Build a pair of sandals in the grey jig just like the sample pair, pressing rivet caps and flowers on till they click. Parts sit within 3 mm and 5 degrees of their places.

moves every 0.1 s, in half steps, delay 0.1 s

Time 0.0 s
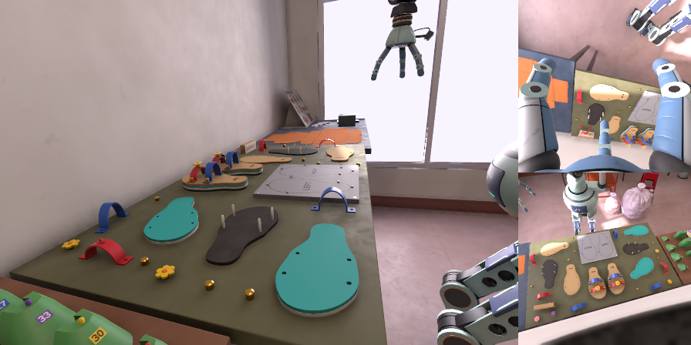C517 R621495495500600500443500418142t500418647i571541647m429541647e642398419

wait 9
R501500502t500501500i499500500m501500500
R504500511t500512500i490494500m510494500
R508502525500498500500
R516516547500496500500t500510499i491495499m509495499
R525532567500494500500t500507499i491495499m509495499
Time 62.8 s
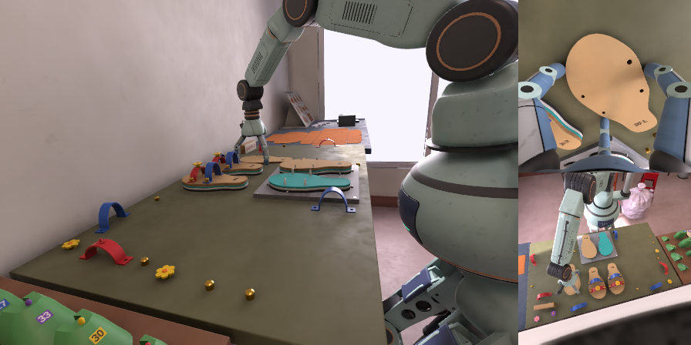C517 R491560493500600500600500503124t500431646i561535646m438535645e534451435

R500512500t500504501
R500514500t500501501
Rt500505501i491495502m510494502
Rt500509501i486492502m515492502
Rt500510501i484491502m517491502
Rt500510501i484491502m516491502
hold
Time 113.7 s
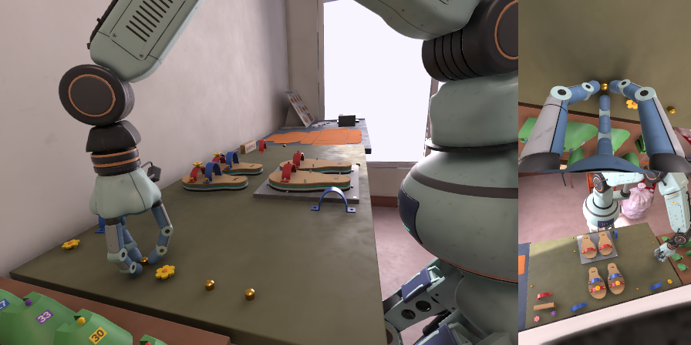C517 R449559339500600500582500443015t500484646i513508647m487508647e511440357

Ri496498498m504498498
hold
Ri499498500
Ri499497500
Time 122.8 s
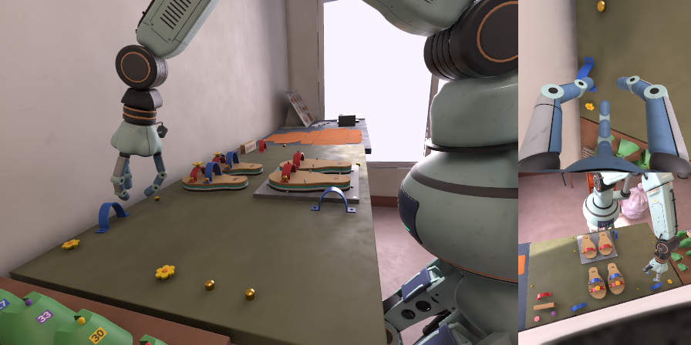C517 R423544381467594505573528437040t500472647i524514647m476514647e513436376

R452502491503498508500
R475502494502498506500
hold
hold
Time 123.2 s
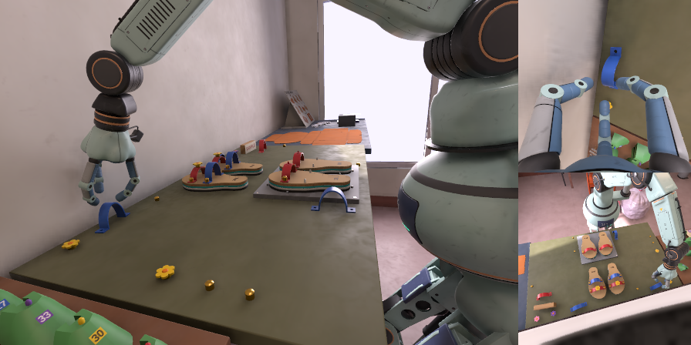C517 R413544378463593505572532439040t500472647i524514647m476514647e510440375

R501500502
hold
R498504501
R498512501
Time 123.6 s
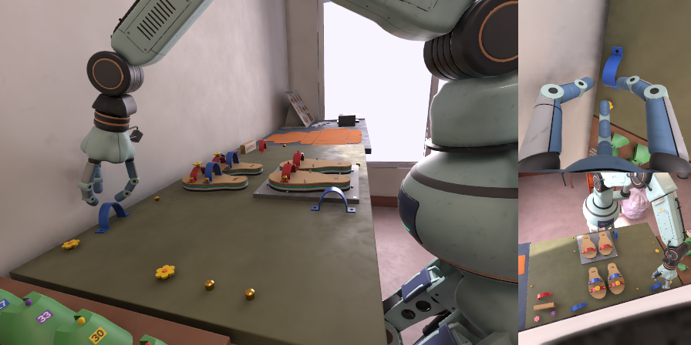C517 R414544379463593505572533439040t500472647i524514647m476514647e510440375

R498520501
R497524499
R499522498
R500516500
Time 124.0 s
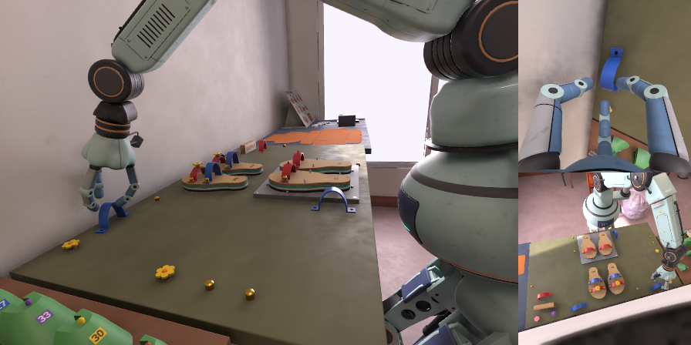C517 R413549378463593505572533439040t500472647i524514647m476514647e508443375

R501508502
hold
R500500500
hold
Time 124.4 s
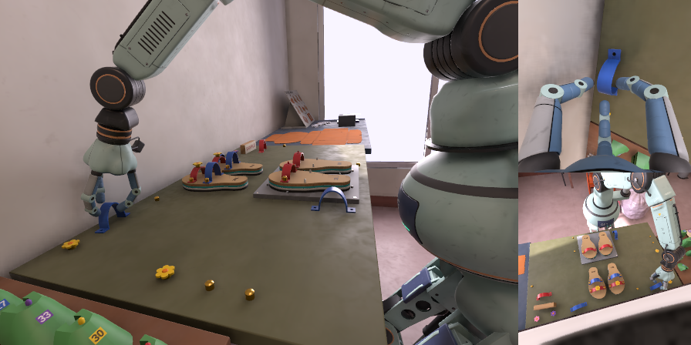C517 R413550379463593505572533439040t500472647i524514647m476514647e508444375

hold
Rt500506500i495497500m505497500
hold
Rt500506500i495497500m505497500
Rt500502499
Rt500504498i496497498m505497498
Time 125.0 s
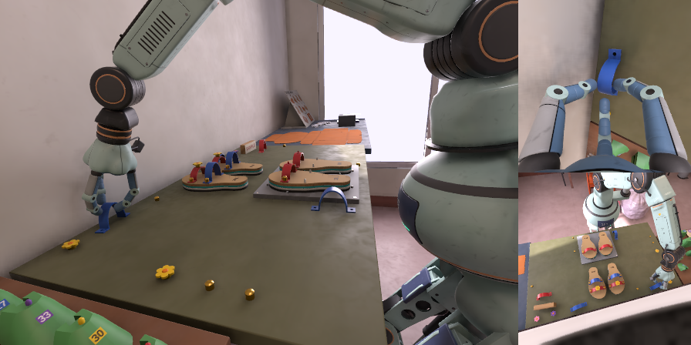C517 R413550379463593505572533439028t500479647i519511647m481511647e508444375

Rt500501500i499499500m501499500
Rt500503499i497498498m504498498
hold
Ri497498499
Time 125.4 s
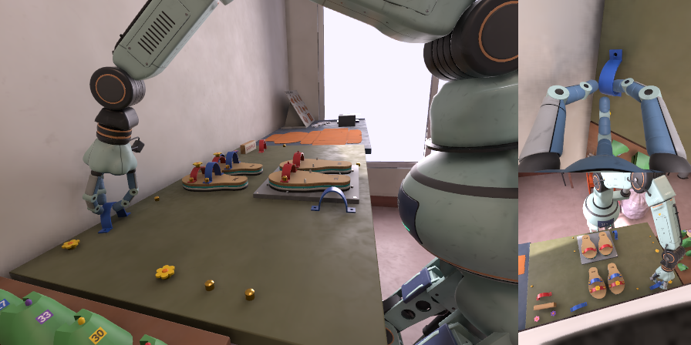C517 R413550379463593505572533439021t500482646i516509645m484509645e508444375

hold
Rt500501500
R502500499
R508500497
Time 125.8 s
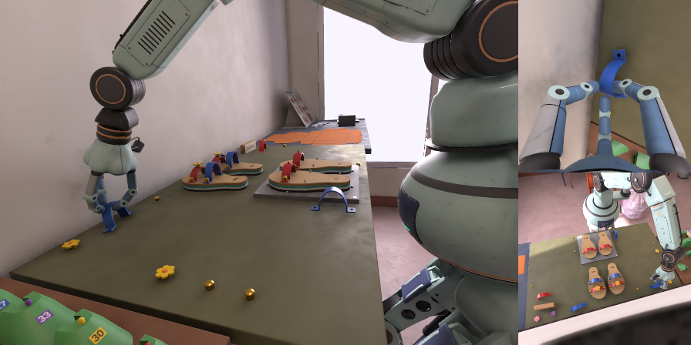C517 R413550379463593505572533439018t500482645i515508645m485509645e508444375

R512500498
R518500498
R522500497
R522500497t500498501i502501501m498501501
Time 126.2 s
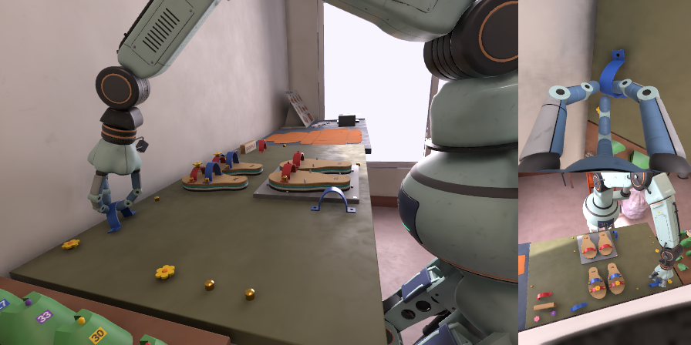C517 R417550378463593505572533439018t500483645i515508645m485509645e510441375

R520500497m498501501
R512500498i502501501m498501502
hold
hold
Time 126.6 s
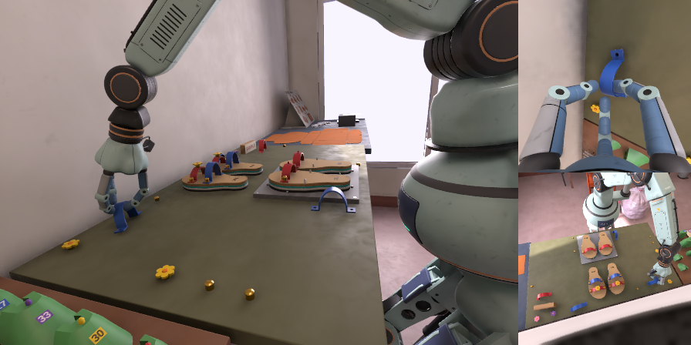C517 R420550378463593505572533439022t500481646i516509646m483510647e511439375

Rt500495500i505503500m496502500
R500498500t500491500i508504500m493504499
R500494500m494504500
R500490500
